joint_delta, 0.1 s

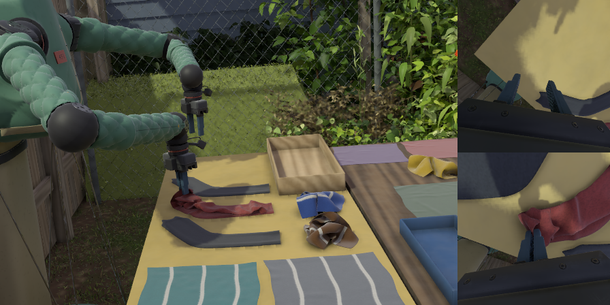R joints 61 56 -92 126 57 -81 27, 549 -226 48, 5 -5 -100, 72 -69 7, 3. L joints 71 52 -92 128 70 -84 118, 560 169 142, 0 1 -100, 64 -77 -1, 50. Torso joints 788. Base. Camera 820 -2072 679, -6 96 -27, 100 4 -8

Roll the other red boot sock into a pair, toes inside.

R501506508491541516471497 B500500500
